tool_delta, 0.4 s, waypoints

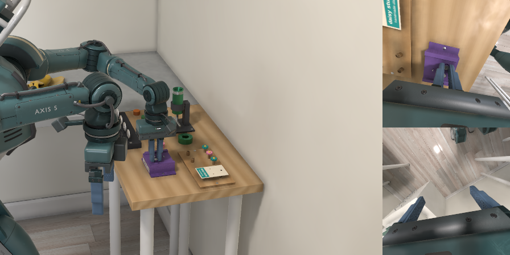R -144 668 1056, 0 100 0, 5 0 100, 110. L -69 931 1675, 0 100 1, -95 1 -32, 11. Base. Camera 976, 2 44 90, 100 -4 0

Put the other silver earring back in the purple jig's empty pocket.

L501500503501501500496 B500500500
